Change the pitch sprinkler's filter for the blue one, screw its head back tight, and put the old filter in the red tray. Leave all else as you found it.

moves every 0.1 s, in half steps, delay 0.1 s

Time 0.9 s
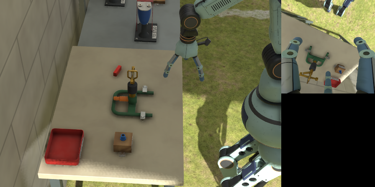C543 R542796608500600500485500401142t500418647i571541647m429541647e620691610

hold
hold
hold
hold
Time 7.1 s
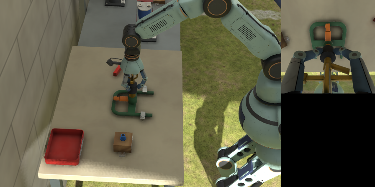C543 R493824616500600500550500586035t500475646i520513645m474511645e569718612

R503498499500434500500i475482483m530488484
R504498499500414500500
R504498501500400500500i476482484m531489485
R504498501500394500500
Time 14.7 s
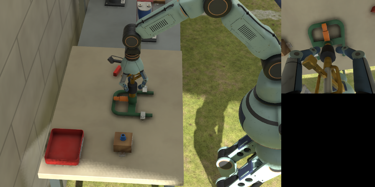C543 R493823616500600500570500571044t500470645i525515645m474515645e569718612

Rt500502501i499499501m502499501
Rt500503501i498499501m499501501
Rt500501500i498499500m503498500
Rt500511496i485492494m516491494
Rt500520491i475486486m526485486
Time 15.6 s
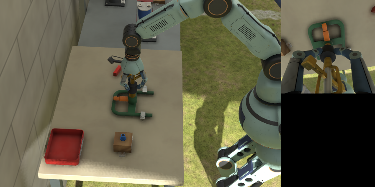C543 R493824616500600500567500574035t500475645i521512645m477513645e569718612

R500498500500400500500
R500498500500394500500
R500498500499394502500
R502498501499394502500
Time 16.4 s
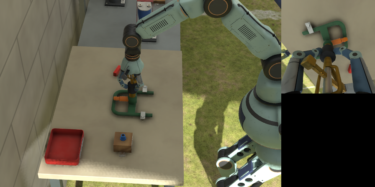C543 R493823616500600500422500563035t500474645i522512645m477513645e569718612

R499498502500392500500
R499498502500394500500
R499498502500392500500
R499498502500394500500
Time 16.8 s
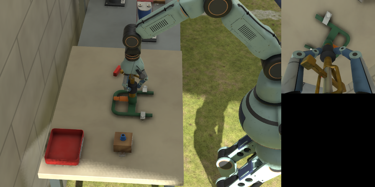C543 R493823615500600500401500487035t500474645i522512645m478513645e569718612

R499498502500394500500
R499498504500392500500i473485483m525485485
R499498504499392502500
R499498502499394502500
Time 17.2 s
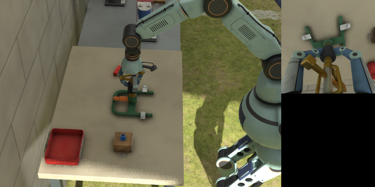C543 R494823616500600500433500426035t500475645i522512645m478513645e569718612

R499498502500394500500
R497498501500394500500
R497498501500394500500
R497498501499394502500
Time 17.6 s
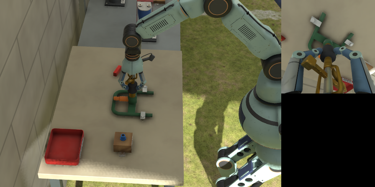C543 R494823616500600500516500401035t500475645i522512645m478513645e569718612

R497498501499394502500
R497498501500392500500
R497498501500392500500
R497498501499396502500t500518491i475486485m523486487
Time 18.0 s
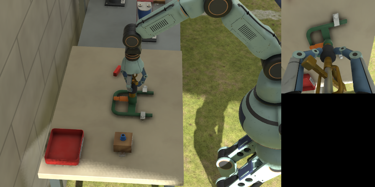C543 R494823616500600500576500435035t500475645i522512645m478513645e569718612

R497496501499424502500t500508497i488493495m511493496
R498494499500468500500t500499500i501500500m500500501
R498494499t500497500i502501500m498501500
Rt500496500i503501500m497502499
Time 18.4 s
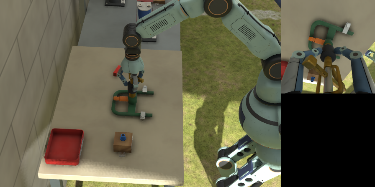C543 R493823616500600500596500474040t500473645i524514646m476515646e569718612

Rt500488500i510505500m491505499
Rt500490501i512507500m490505500
Rt500493501i508505501m493504501
Rt500497501
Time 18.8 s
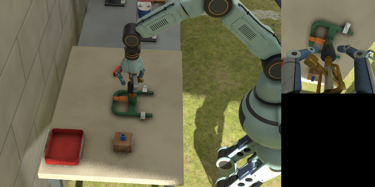C543 R493822616500600500596500473062t500462646i534520646m467519646e569718612

R502488501500494500500
R502472501500484500500
R500444500500484500500
R500420500
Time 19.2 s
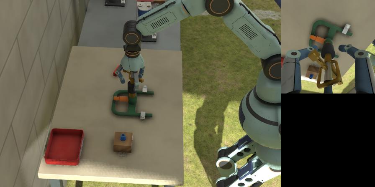C543 R493816616500600500598500481064t500461647i535520647m466520646e572715612

R500418500500510500500
R500430500500528500500
R500458500501554498500
R498482499501582498500
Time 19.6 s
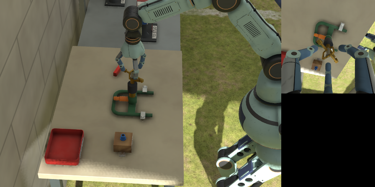C543 R493802616499600500595501467064t500461647i535520647m466520646e576712612

R498500499500598500500
R500502500500602500500
R502500501500602500500
R500500500500604500500
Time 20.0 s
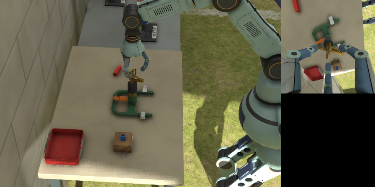C543 R494801616500600500549500413064t500461647i535520647m466520646e576711612

R500500500500602500500
R500500500500602500500
R500500500500602500500
R500500500498600499500
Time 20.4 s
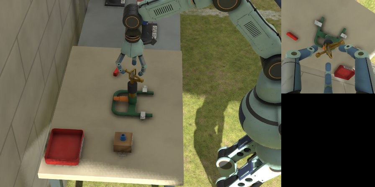C543 R494801616499600500465500406064t500461647i535520647m466520646e576711612

R500500500498602499500
R500500500501604498500
R500500500501602498500
R498500499500600500500
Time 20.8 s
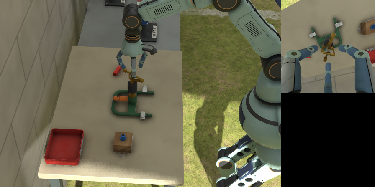C543 R494801616500600500414500449064t500461647i535520647m466520646e576711612

R499500502500602500500
R500500500500604500500
R500500500500602500500
R500500500500600500500
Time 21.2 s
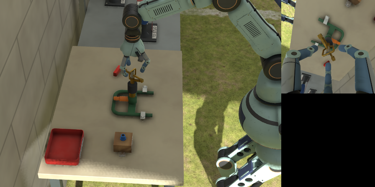C543 R493801616500600500405500532064t500461647i535520647m466520646e576711612

R500500500500602500500
R500500500500604500500
R500500500500602500500
R500500500500602500500
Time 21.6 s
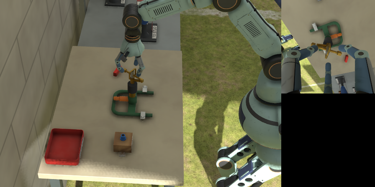C543 R493801616500600500446500584064t500461647i535520647m466520646e576711612

R500500500500602500500
R500500500501602498500
R500500500501602498500
R500502500500600500500
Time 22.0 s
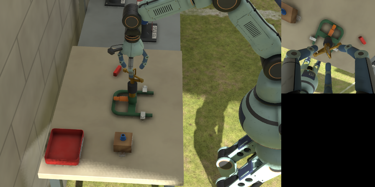C543 R493801616500600500529500596064t500461647i535520647m466520646e576712612

R500516500500582500500
R500538500500556500500t500502500i498499500m502499500
R500566500500530500500t500503499i496498499m503498499
R500584500500510500500t500501500i499499500m501499500
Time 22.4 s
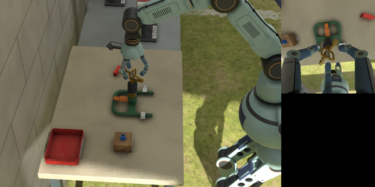C543 R493809616500600500568500573060t500462646i533519647m467519646e574714612

R500580500t500504500i496498500m504498500
R500564500i496498500
R502536501t500504500i496498500m504498500
Rt500504499i494497499m505497499
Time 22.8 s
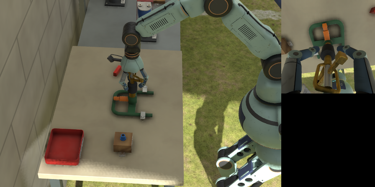C543 R493822616501600500569500573053t500466646i530517647m470518646e570717612

Rt500501500i499499500m500499500
Rt500504500i495497499m505497499
Rt500499501i500500501m499500501
Rt500504501i497498501m503498501
Rt500504501i497498501m503498501
Rt500505500i495497500m504498500
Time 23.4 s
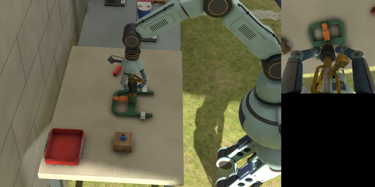C543 R493823616500600500569500573045t500469647i526515647m474515646e569718612

Rt500501500i495497500m505497500
Rt500504498i496497498m504498498
Rt500514494i484491492m516491492
Rt500523490i474485485m526485485
Rt500526488i470483481m530482482
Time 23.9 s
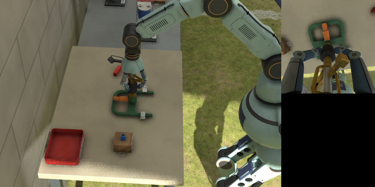C543 R494823616500600500569500573036t500473646i522513646m477513646e569718612

hold
R500498500500468500500
R500498500500426500500m530483482
R500498500499400502500
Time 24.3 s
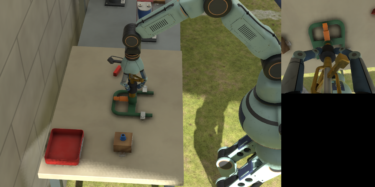C543 R493823616500600500555500584035t500474646i521513646m477513646e569718612

R500498500499396502500
R500498500500392500500
R500498500500392500500
R500498500500392500500
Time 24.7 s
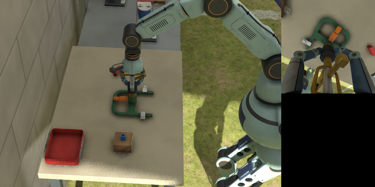C543 R493823616500600500479500598035t500474646i521513646m478513646e569718612

R502498501500394500500
R501498503500396500500
R501498503499394502500
R499498502499392502500
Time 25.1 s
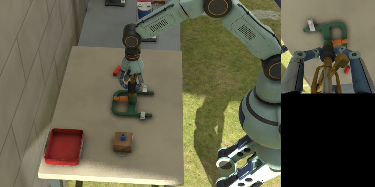C543 R493823616500600500422500562035t500474646i522512646m478513646e569718612

R499498502500394500500
R499498502500394500500
R499498502500394500500
R499498502500394500500
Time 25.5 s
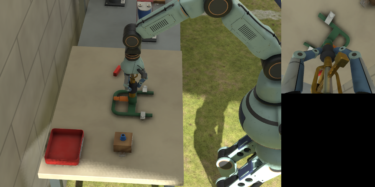C543 R493823616500600500403500477035t500474646i522512646m478513646e569718612

R499498502500392500500i470483481m528482482
R499498502500392500500
R499498502500392500500
R499498502500394500500
